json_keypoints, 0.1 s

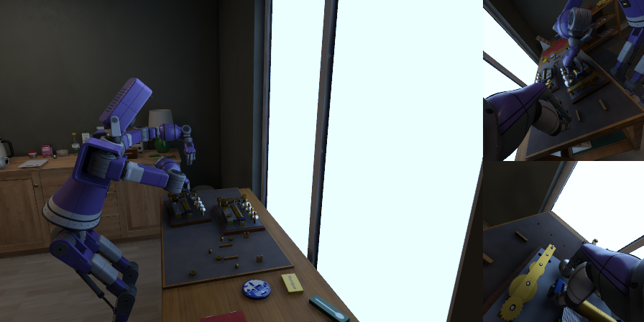R 408 163 98, 0 -3 -100, 100 9 0, 21, tips 15 22 124, 15 72 125, 6 43 74, -10 40 66. L 473 432 205, 0 0 -100, -17 99 0, 0, tips 15 -41 124, 23 -50 125, 6 -50 125, -10 -41 61. Base. Camera 317 -1503 748, 25 93 -27, 97 -26 0
{"right": {"points": [407.8, 166.5, 218.0, 387.7, 161.1, 98.1, 428.5, 164.8, 98.1], "thumb": [14.7, 21.7, 123.8], "index": [15.2, 72.0, 125.1], "middle": [6.0, 43.4, 73.9], "ring": [-9.8, 40.2, 65.8]}, "left": {"points": [473.1, 432.3, 324.6, 471.6, 442.2, 204.6, 475.0, 422.5, 204.6], "thumb": [15.0, -41.5, 123.9], "index": [23.4, -50.2, 125.4], "middle": [6.3, -50.0, 124.8], "ring": [-9.9, -41.0, 60.6]}, "base": [0.0, 0.0, 0.000]}

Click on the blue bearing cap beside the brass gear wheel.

{"right": {"points": [409.4, 163.6, 224.0, 390.9, 159.5, 104.1, 427.9, 163.1, 104.0], "thumb": [14.7, 23.8, 123.8], "index": [15.2, 68.9, 125.1], "middle": [5.7, 43.6, 73.7], "ring": [-9.8, 40.0, 65.1]}, "left": {"points": [473.0, 432.3, 324.5, 471.6, 442.2, 204.5, 475.0, 422.5, 204.5], "thumb": [15.2, -45.3, 122.9], "index": [22.7, -47.7, 124.5], "middle": [5.8, -48.1, 124.0], "ring": [-9.9, -41.1, 60.6]}, "base": [0.0, -0.2, 0.000]}
